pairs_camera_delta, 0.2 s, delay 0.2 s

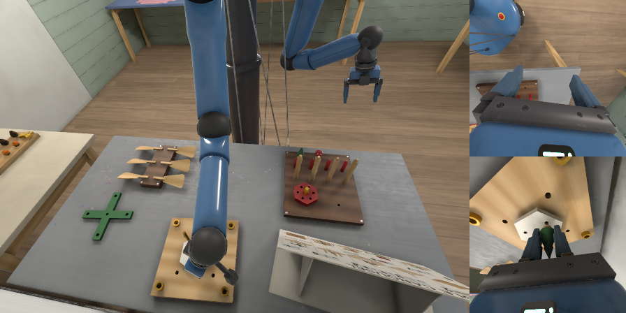R -107 300 633, -24 52 82, -41 71 -57, 27. L 501 -232 872, 22 73 65, 92 6 -38, 94. Base. Camera 721, -8 -65 -76

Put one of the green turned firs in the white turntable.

R: position x=+1 y=+7 z=+9 grip=-27 | L: position x=+0 y=+0 z=+0 | base forward=+0 left=+0 turn_left=+0.0
